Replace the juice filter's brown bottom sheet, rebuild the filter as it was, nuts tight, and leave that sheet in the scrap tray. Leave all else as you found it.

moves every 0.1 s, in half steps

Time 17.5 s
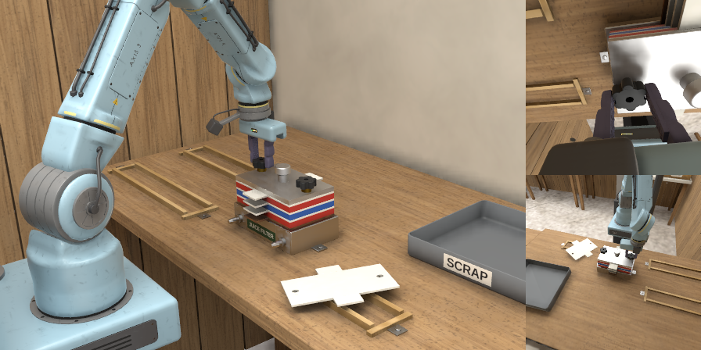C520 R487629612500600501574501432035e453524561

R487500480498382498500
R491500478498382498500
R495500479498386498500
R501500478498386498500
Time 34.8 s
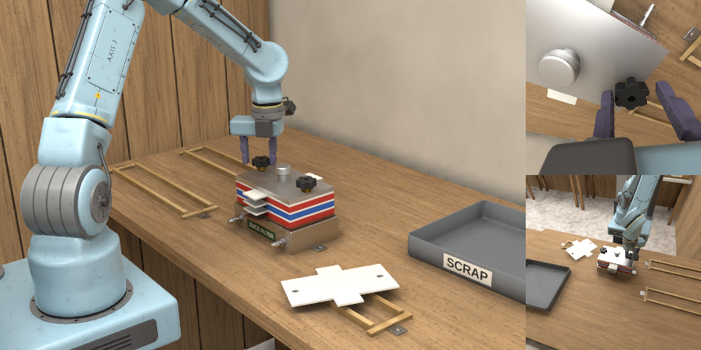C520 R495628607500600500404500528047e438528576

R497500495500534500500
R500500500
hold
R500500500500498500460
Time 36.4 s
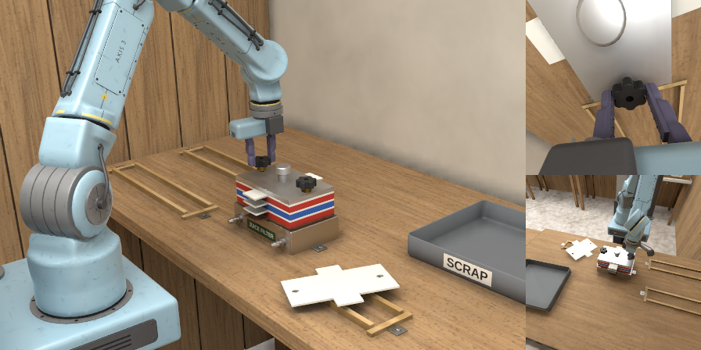C520 R494628611500600500412500453035e443526572

R486498512498386500500
R482498509498384500500
R481498505498386500500
R479498503498384502500
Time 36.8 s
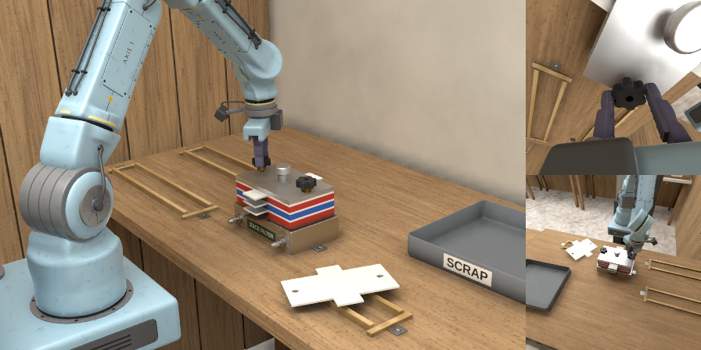C520 R491628613501600500479500402035e448525567

R478498499498386502500
R479498495498388500500
R481498489498386500500
R484498485498388500500
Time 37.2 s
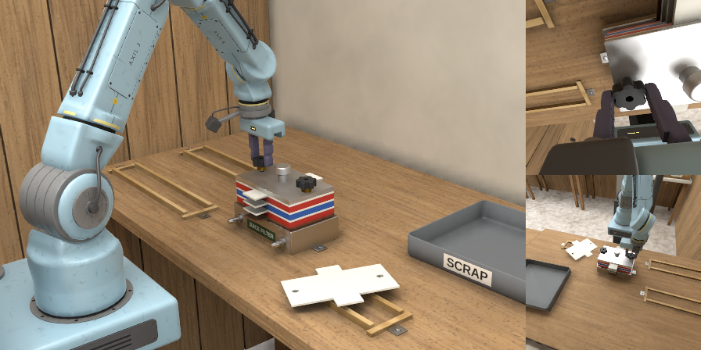C520 R487628613500600501568501426035e453523562

R486498484496386499500
R489496480496386499500
R493496479498388498500
R497496479498388498500
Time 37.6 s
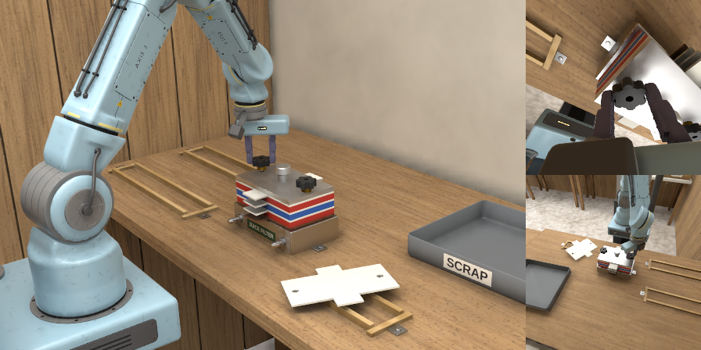C520 R485628609499600500600501503035e457522555

R501496478498386498500
R505496481498386498500
R509496481498386498500
R513496484500390498500
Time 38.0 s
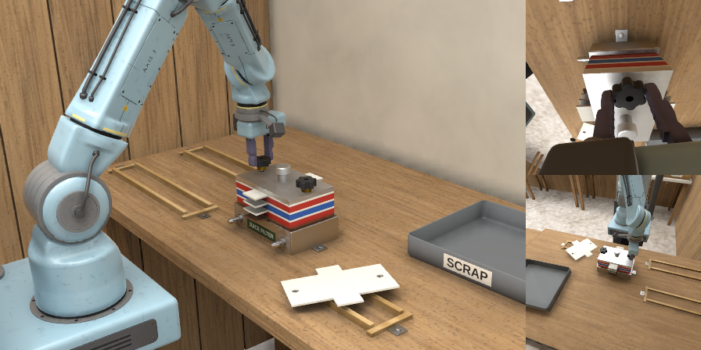C520 R487628606500600500563500578035e463523549

R510494489500420498500
R505498495500466500500
hold
hold
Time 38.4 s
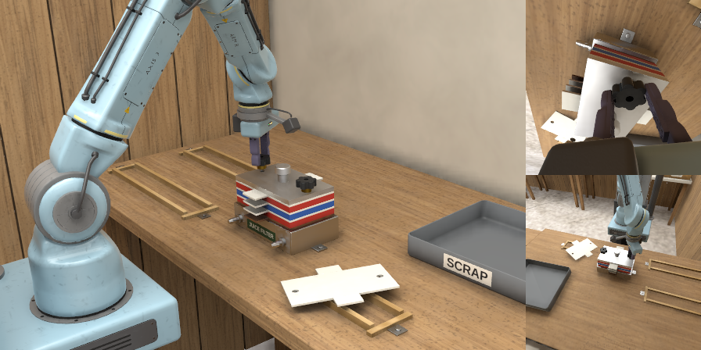C520 R488627605500600501541500591035e466523546

R500484498
R504468501498508500500
R518474513498544500500
R534494528500582500500
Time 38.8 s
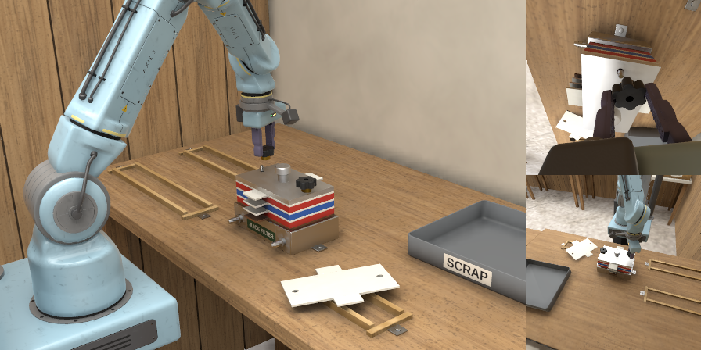C520 R491622607500600500561500579035e464522546

R545512533500602500500
R547520536500608500500
R549526538500612498500
R549528536500612498500
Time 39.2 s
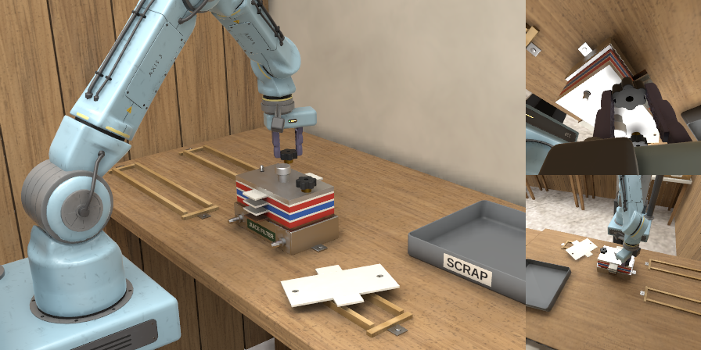C520 R500626614500600499598501520035e466528557

R545528533500608498500
R547530536502610498500
R547532536502610500500
R547532536500610500500
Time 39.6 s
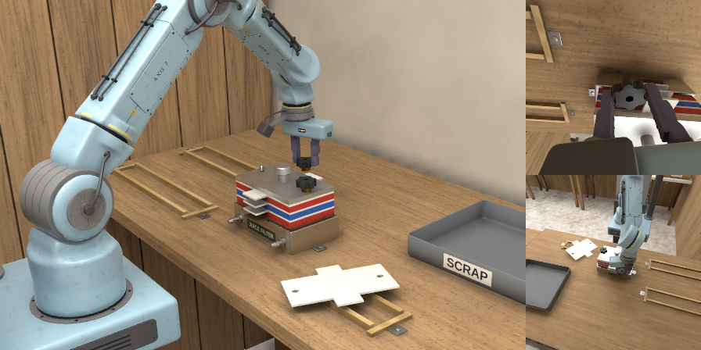C520 R511634622500600500575500433035e468536568

R547534536500610500500
R547534536500610498500
R545536533500608498500
R541542533502602500500
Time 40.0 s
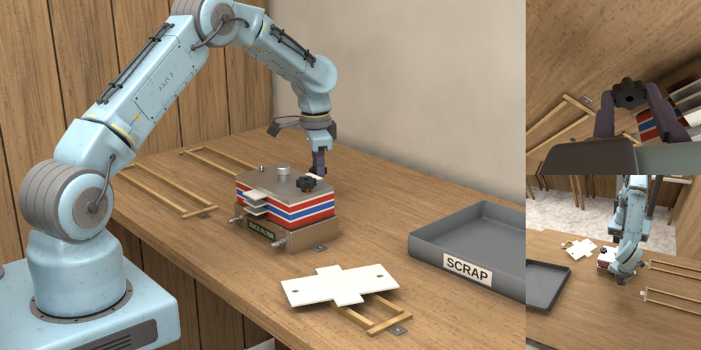C520 R521642630500600500502500400035e470548580

R527554520502564500500
R509560505
R500556500
R498548500
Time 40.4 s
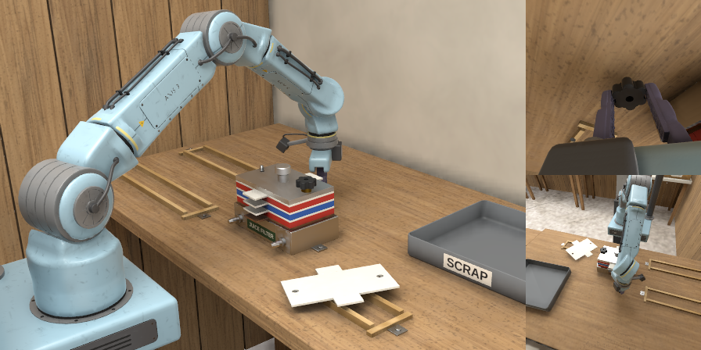C520 R523653632500600500483500401035e472558586

R500532498
R500522498
R500510500
R500508500
hold
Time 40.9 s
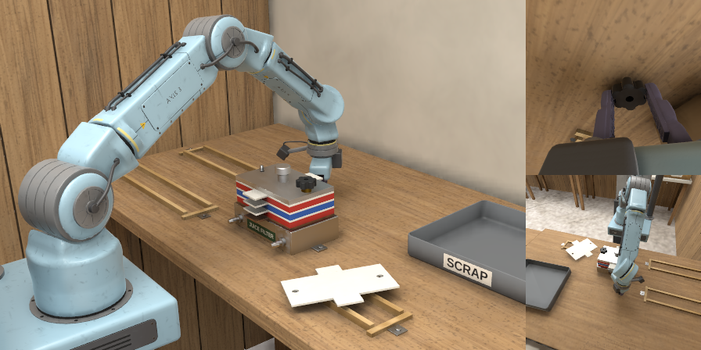C520 R523657632500600500484500401035e473561586

hold
R500508500500500500512
hold
hold
hold
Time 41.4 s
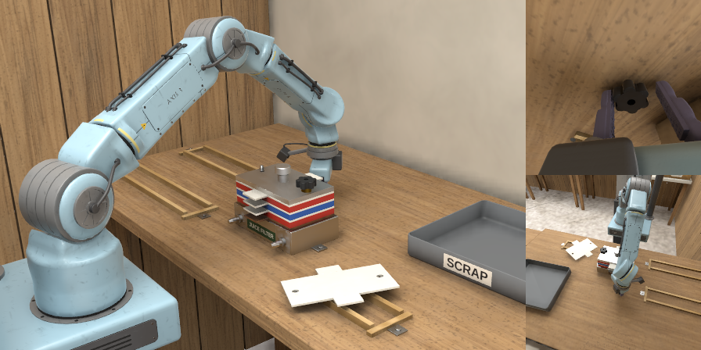C520 R523658632500600500483500401047e473561587

R500482500
R502456502
R501432504
R499422506
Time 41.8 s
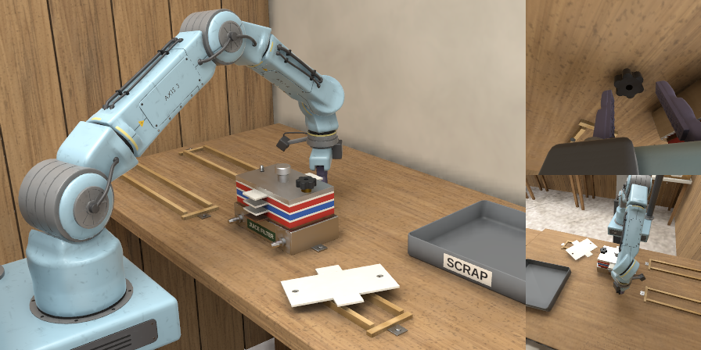C520 R524650632500600500484500401047e472557585

R497420491500510500500
R495420469500528500500
R493426442500552500500
R490436422500574500500
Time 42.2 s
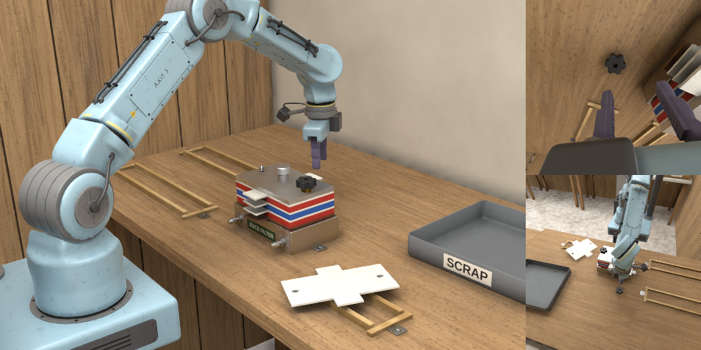C520 R523633626500600500463500407047e466545580

R488450407500586500500
R487462399500592500500
R488470395500596502500
R488474393500600502500
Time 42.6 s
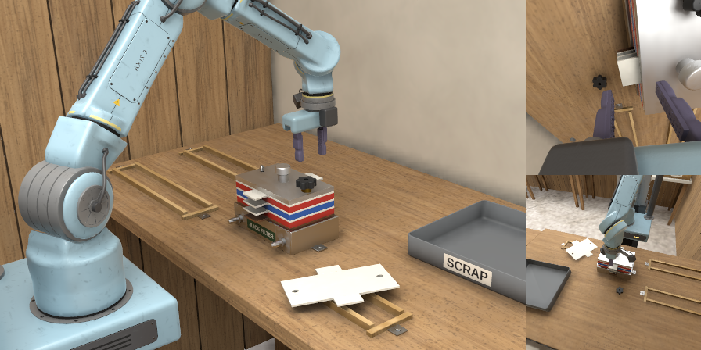C520 R520623604500600500412500452047e457532572

R488482393500600500500
R487488391500602500500
R488498405500588500500
R489510425500572500500
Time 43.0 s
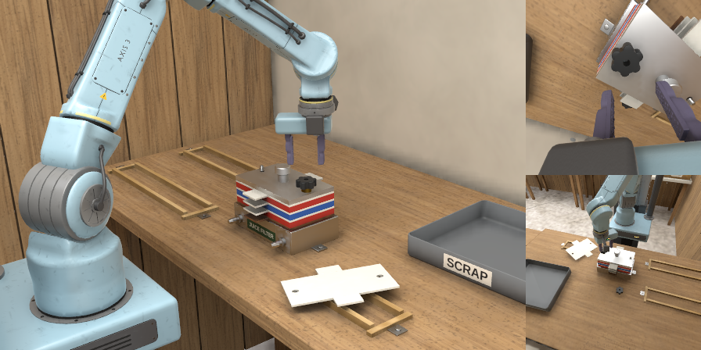C520 R518621582500600500403500523047e451525567

R493512454500544500500
hold
R501502496
hold
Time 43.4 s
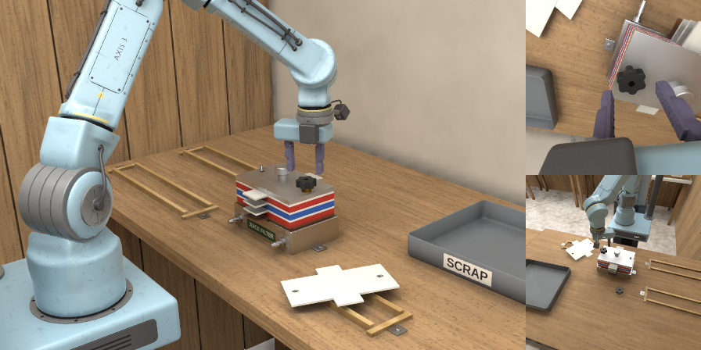C520 R517622576500600500409500542047e451525566

hold
R500500502500500500500
R500502502
R498514502
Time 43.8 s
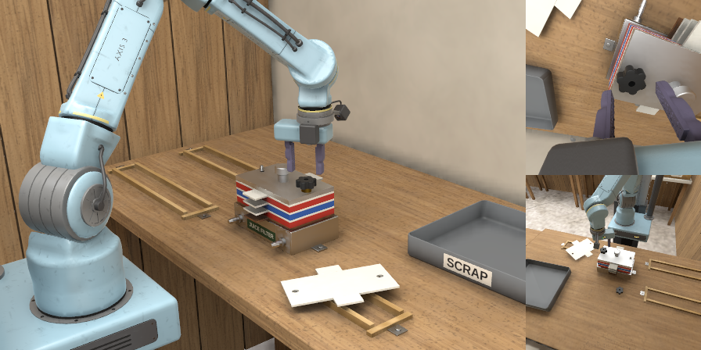C520 R517623576500600500409500542047e451525566

R497526504
R497532506
R495530503
R496516501
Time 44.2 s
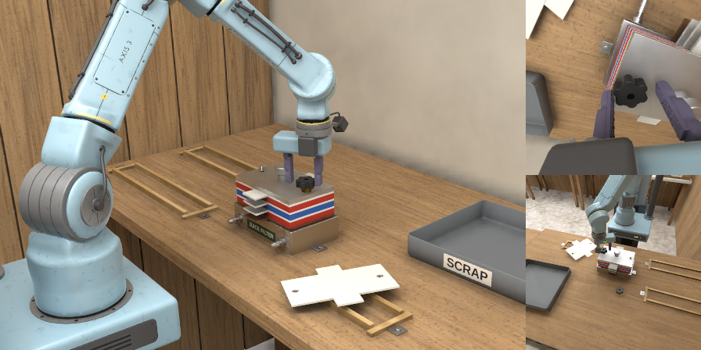C520 R516629577500600500409500542047e452527569

R498506500
hold
hold
R500498500500500500460
R500498500500500500460
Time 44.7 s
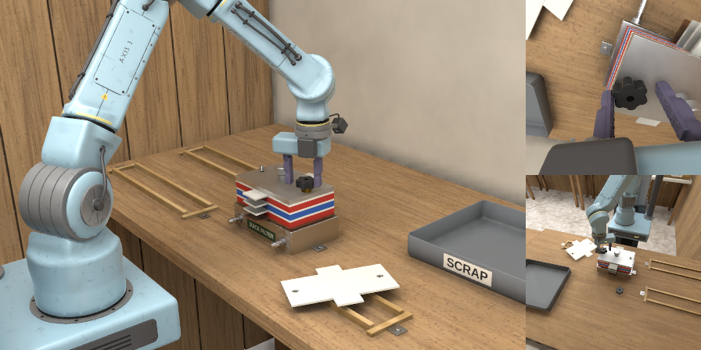C520 R516629577500600500409500542045e453528569

R500500500500500500460
R500500500500500500460
hold
hold
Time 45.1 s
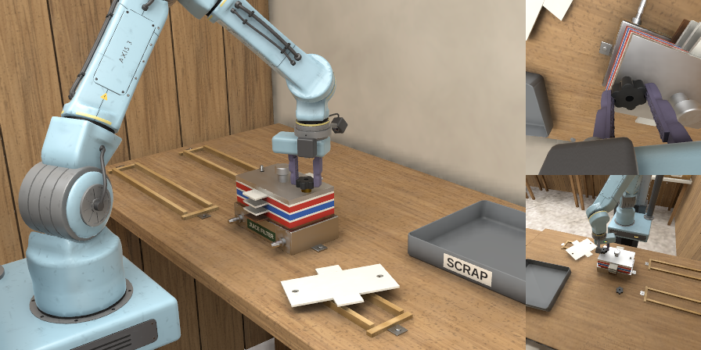C520 R516629577500600500409500542035e453528569

R502500500500492500500
R503500507498452500500
R504502515498408500500
R499502518498388500500
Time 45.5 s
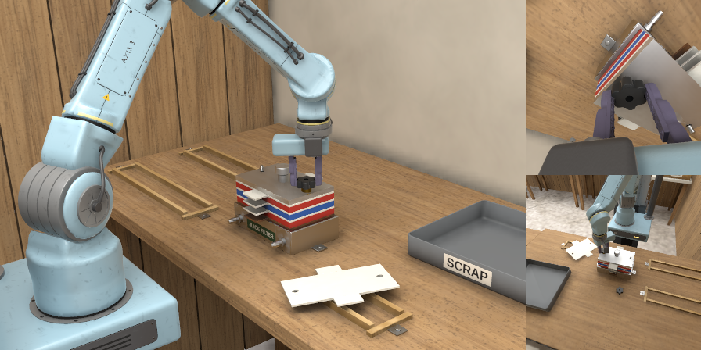C520 R516629579500600500400500498035e454527566

R497502518498382500500
R493502517498382500500
R490502515498386500500
R486502512498386500500
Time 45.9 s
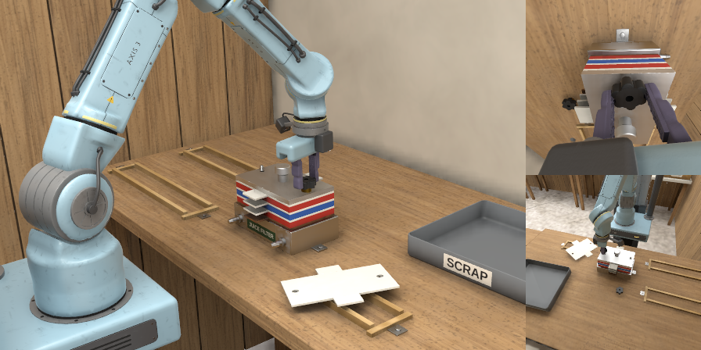C520 R514629582500600500439500421035e458524559

R484502510498386500500
R483502505498384500500
R482502501498386500500
R482502497498384500500
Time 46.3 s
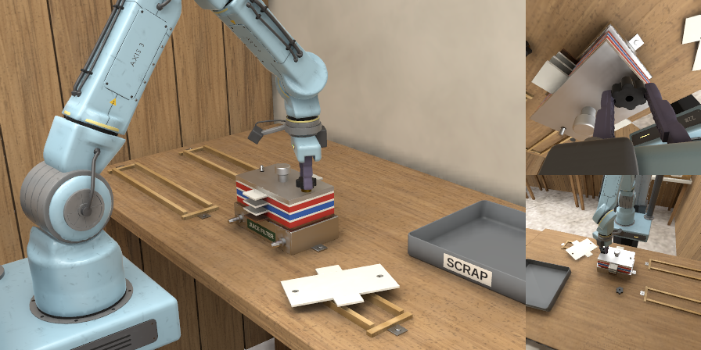C520 R511629583500600501509501400035e460522552

R483502495498384500500
R485502492498384500500
R488502488498382500500
R490502486498386498500
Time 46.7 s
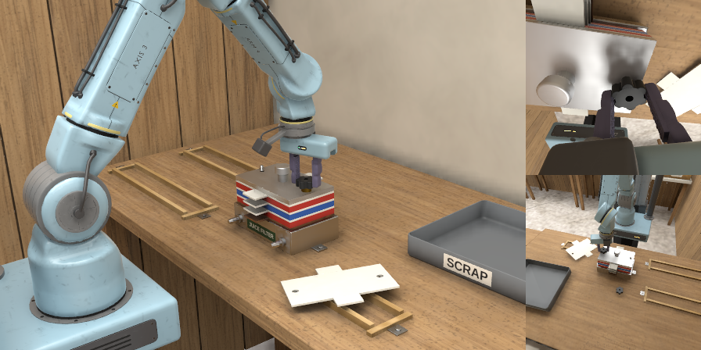C520 R508629581499600501582501443035e463521544

R495502483498382498500
R497502483498382498500
R501502482498386498500
R504502484498386498500
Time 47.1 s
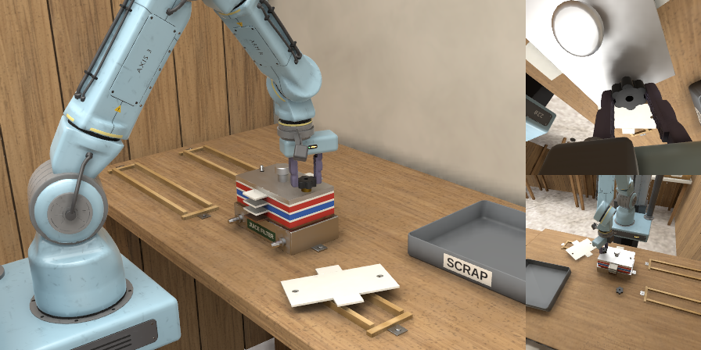C520 R507629577499600500596501527035e467521536

R508502485500390498500
R512502488500390500500
R514502490500388500500
R515502494500390500500
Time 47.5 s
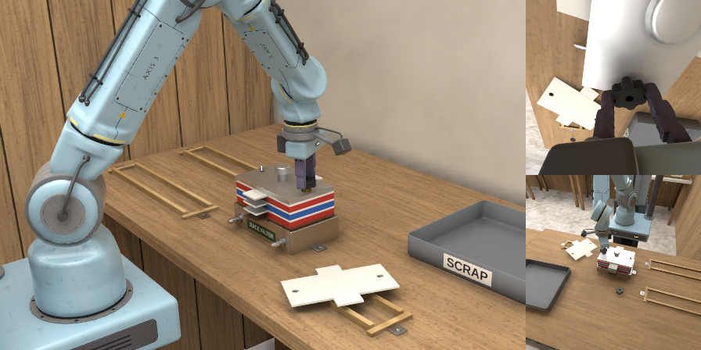C520 R510629575500600500534500594035e471522529

R517502497500392500500
R512502498500424500500
R506502499500468500500
hold
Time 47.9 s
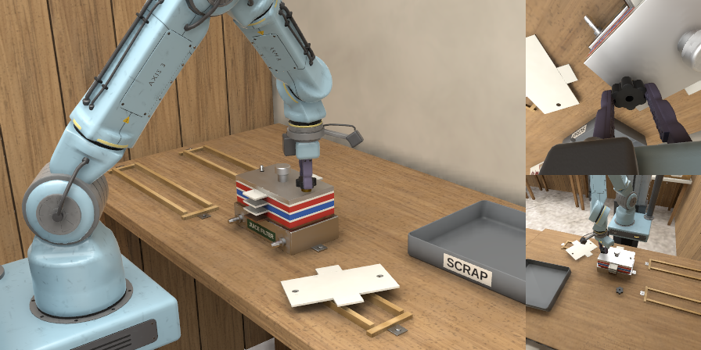C520 R512629574500600500490500600035e476525524

R500502500
R500502500500500500512
R501502496500504500500
R499502492500510500500
R493500493500540498500
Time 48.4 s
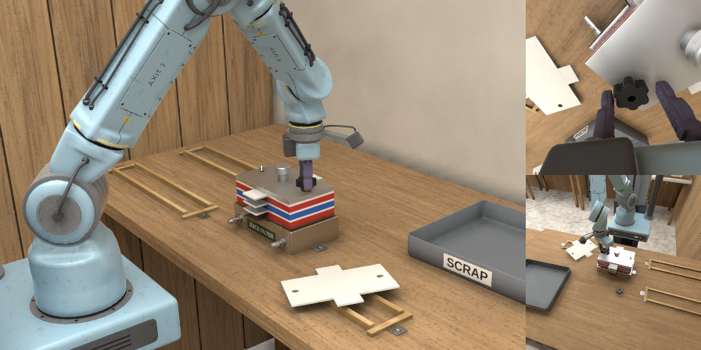C520 R512629573500600500493500600047e475524524

R484500498500580498500
R479500505500602500500
R480500509500608500500
R484500514500610500500
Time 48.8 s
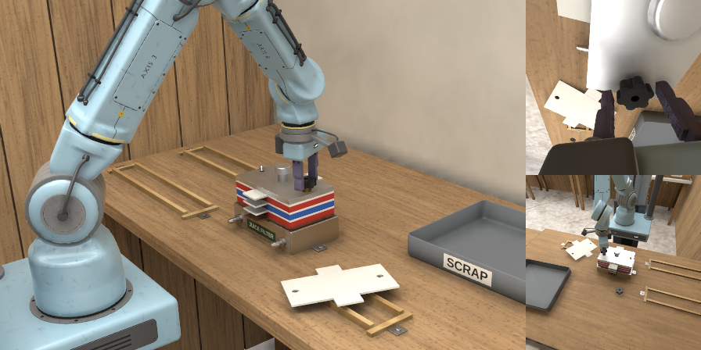C520 R508629574500600500559500581047e470521530

R485498518500608500500
R489500521500610500500
R495500521500612500500
R499500522500610498500
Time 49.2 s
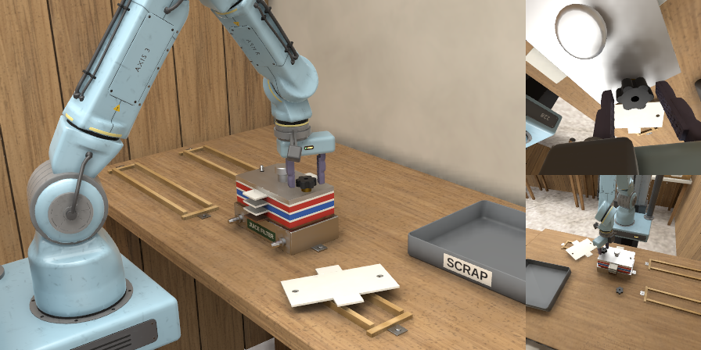C520 R506629578499600500599501511047e465520538

R503500523500610498500
R507500521500612500500
R513500518500614500500
R516500517500614500500
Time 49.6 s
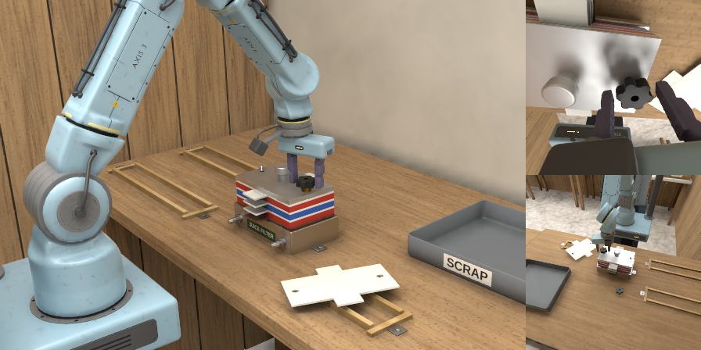C520 R507629582500600500581500441047e462521546

R518500513500614500500
R523500508500614500500
R522500501500614500500
R523500497500614498500
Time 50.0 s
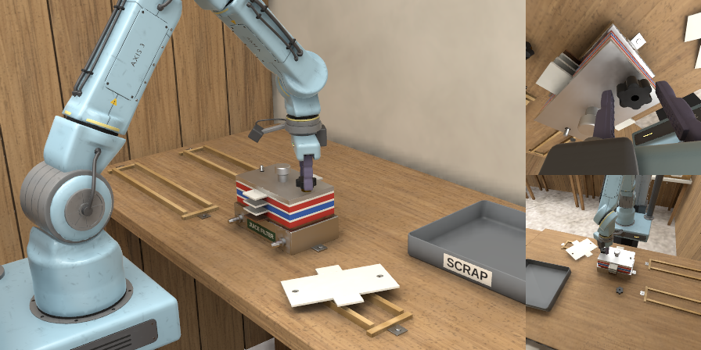C520 R511629584500600500507500400047e460523554

R521500493500614498500
R520500491502614500500
R517500484502616500500
R513500480500616500500
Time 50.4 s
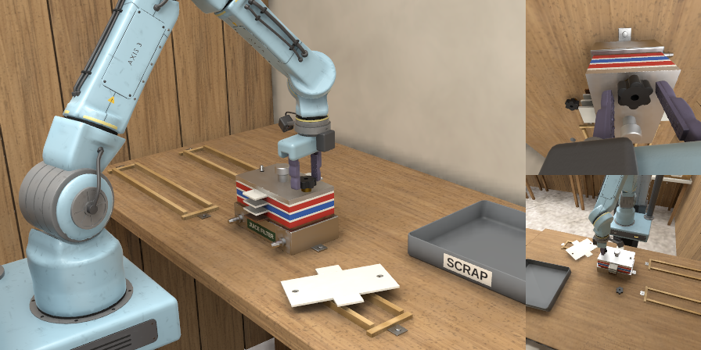C520 R516629582500600500422500438047e458525560

R509500479500614500500
R503500478500616498500
R495500479500616500500
R490500484500598500500
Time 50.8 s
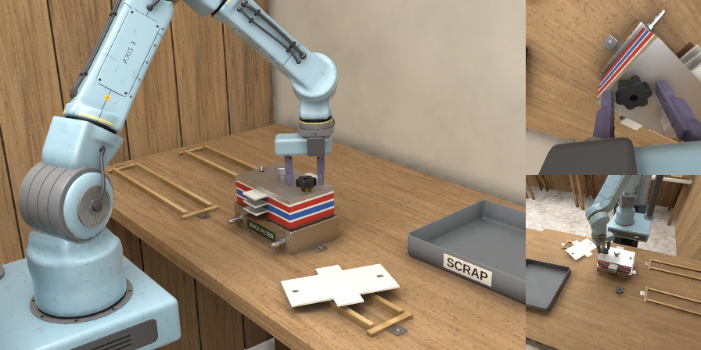C520 R517629578500600500402500520047e454527567

R493500491500552498500e489500506
hold
hold
hold
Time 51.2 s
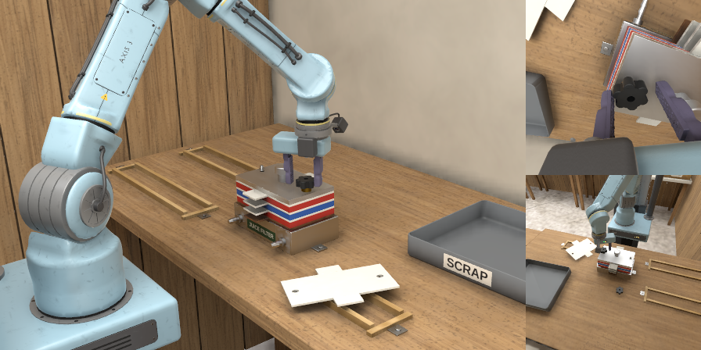C520 R516629576500600500409500542047e453527568

R500500500500500500460
R500500500500500500460
R502500500500500500460
R502500500500498500464
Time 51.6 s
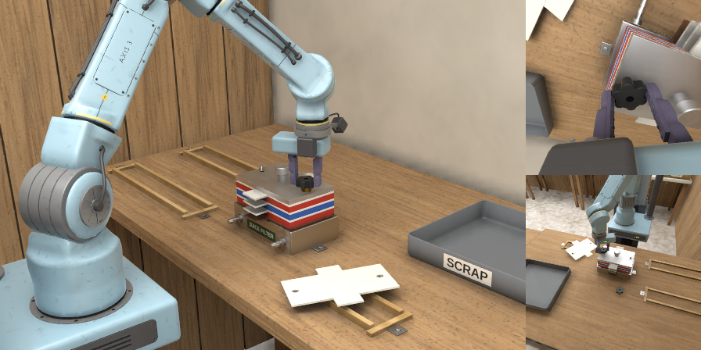C520 R516629577500600500409500542036e453527568

hold
R502500500500500500500
R504500503500482500500
R504500511500438500500
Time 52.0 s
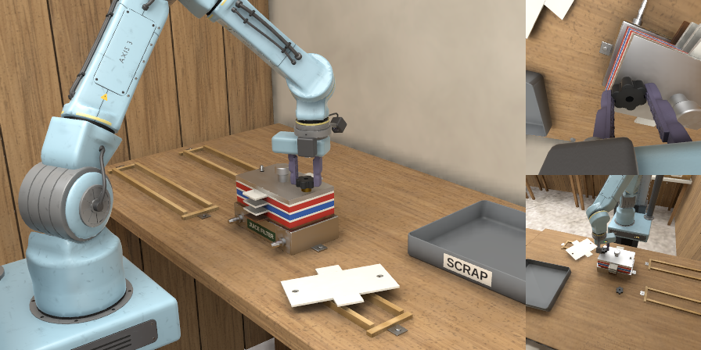C520 R516629577500600500407500537035e453527567

R503500517500400500500
R499500518500386500500
R495500517498382500500
R491500517498382502500
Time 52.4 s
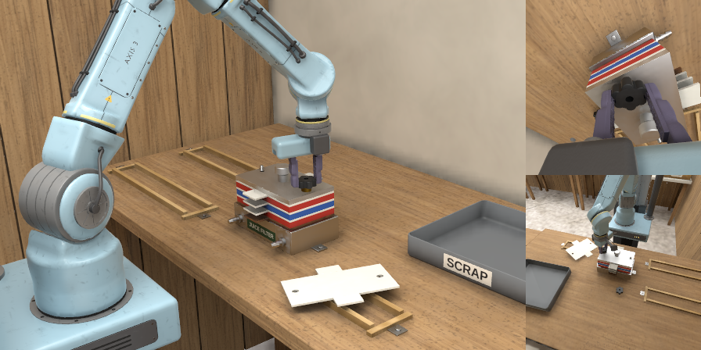C520 R516629580500600500409500458035e457525561

R488500514498384502500
R486500512498386500500
R482500509498384500500
R481500505498384500500
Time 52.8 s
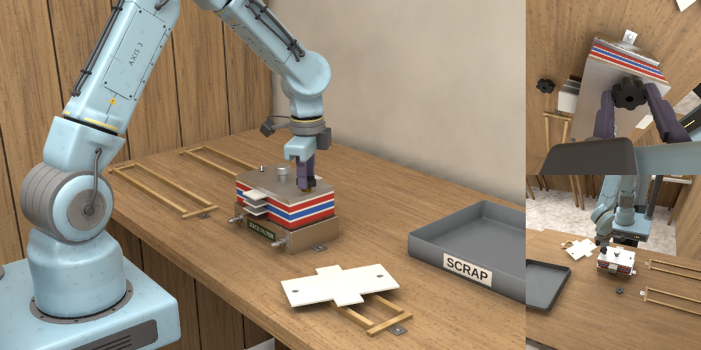C520 R513629583500600501473501404035e460523554

R482500501498384500500
R482500497498384500500
R483500493498384500500
R485500490498384500500
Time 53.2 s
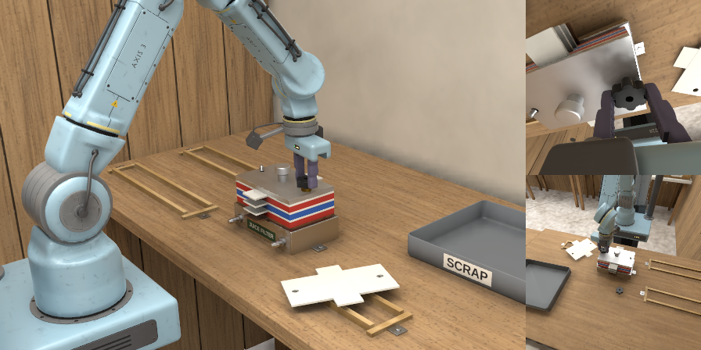C520 R509629582500600501556501417035e462521547

R488500486498384500500
R490502484498384498500
R495502483498388498500
R499502482498388498500
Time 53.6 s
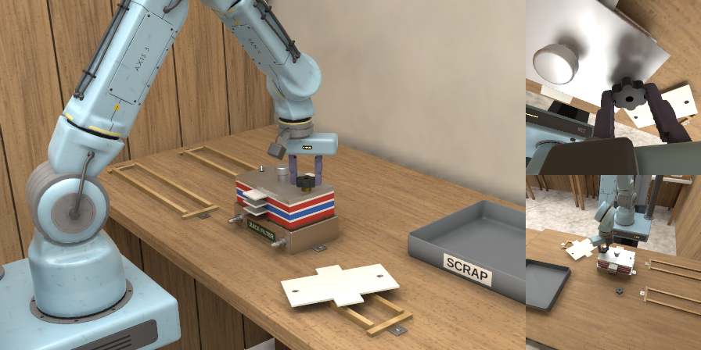C520 R507629579499600501600501490035e465521539

R503500482498390498500
R507502483498390498500
R508502485498390498500
R512502488500392498500
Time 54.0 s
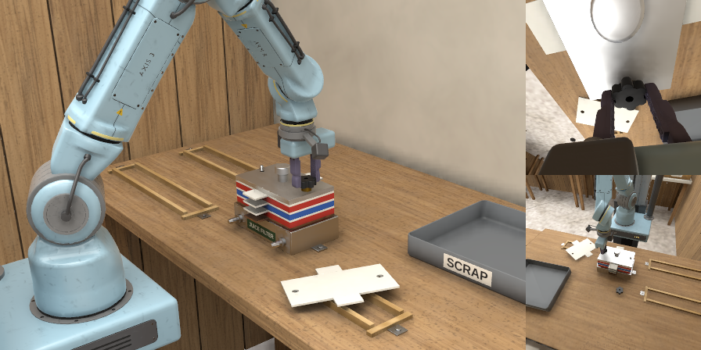C520 R508629576499600500574501567035e469521532

R514502490500390498500
R517502495500390498500
R517502497500396498500
R512502498500432498500
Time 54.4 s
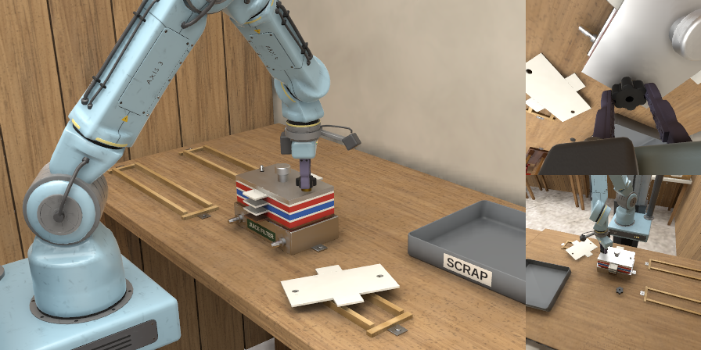C520 R511629574499600500511500599035e475524525

hold
hold
hold
R501502496500504500512
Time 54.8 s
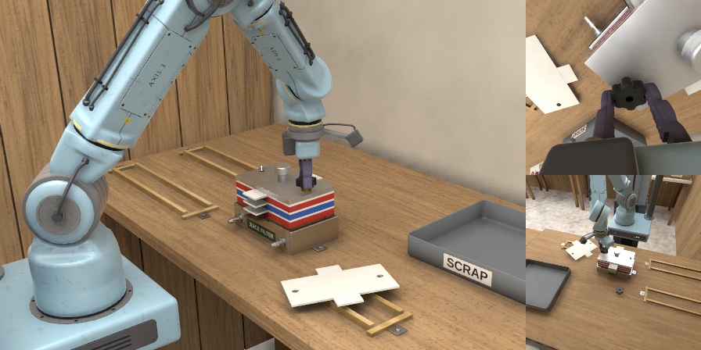C520 R512629574500600500490500600035e476525524

R499502492500514498500
R491500493500552498500
R482498499500590500500
R479500507500608500500
